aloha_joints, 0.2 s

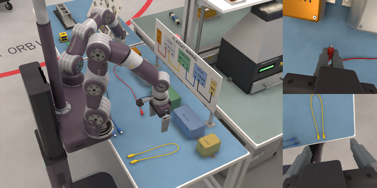R joints 29 2 -5 133 0 51 -29, 290 -316 317, 0 0 -100, 0 -100 0, 94. L joints 34 49 20 78 0 34 -33, 440 449 68, 0 0 -100, 2 -100 0, 13. Torso joints 793. Base. Camera -221 -1150 1349, 34 66 -67, 90 -44 1
[0.602, 0.850, 0.341, 1.360, 0.001, 0.587, -0.578, 0.13, 0.508, 0.036, -0.094, 2.318, 0.000, 0.882, -0.508, 1.00, 0.793, 0.000, 0.000, 0.000]

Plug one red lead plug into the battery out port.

[0.655, 0.954, 0.293, 1.238, -0.001, 0.649, -0.629, 0.00, 0.507, 0.037, -0.094, 2.317, 0.000, 0.882, -0.507, 1.00, 0.793, 0.000, 0.000, 0.000]
